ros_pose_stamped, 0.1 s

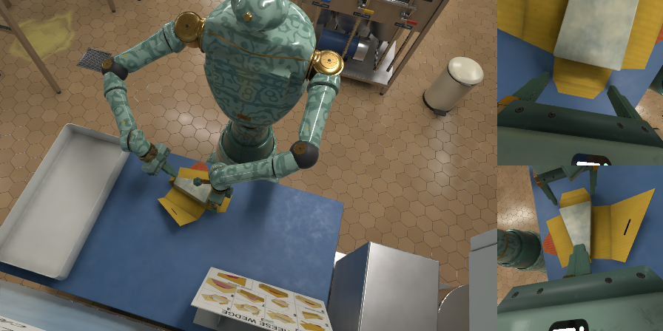R 464 -172 103, 2 62 -79, 100 -3 0, 0. L 471 16 24, 1 -1 -100, -100 4 -1, 110. Base. Camera 911 184 1292, -44 -8 -90, -31 95 7
right_pose: {position: {x: 0.4642, y: -0.1718, z: 0.1034}, orientation: {x: -0.680, y: -0.657, z: -0.234, w: 0.228}}
right_gripper: {position: 0.0000}
left_pose: {position: {x: 0.4707, y: 0.0156, z: 0.0235}, orientation: {x: -0.693, y: 0.721, z: -0.007, w: 0.001}}
left_gripper: {position: 0.1098}
base: {forward: 0.0000, left: 0.0000, turn_left: 0.000}

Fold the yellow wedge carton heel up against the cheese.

right_pose: {position: {x: 0.4642, y: -0.1719, z: 0.1034}, orientation: {x: -0.680, y: -0.657, z: -0.234, w: 0.227}}
right_gripper: {position: 0.0001}
left_pose: {position: {x: 0.4706, y: 0.0168, z: 0.0208}, orientation: {x: -0.693, y: 0.721, z: -0.007, w: 0.002}}
